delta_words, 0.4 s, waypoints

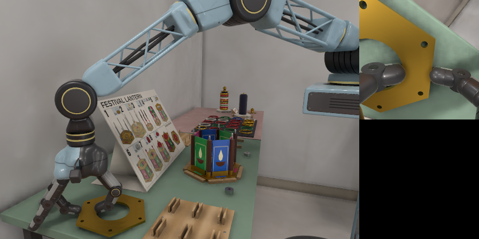R -224 340 505, -1 100 1, -98 -1 -19, 29, tips 0 -29 159, 30 107 171, 0 23 159, -30 109 168. Camera 357, 0 21 98, 100 0 0

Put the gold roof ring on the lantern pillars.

R right 11 up 119 away 9 tipaway 0 close 15t500514493i500502499m500483492r500488506
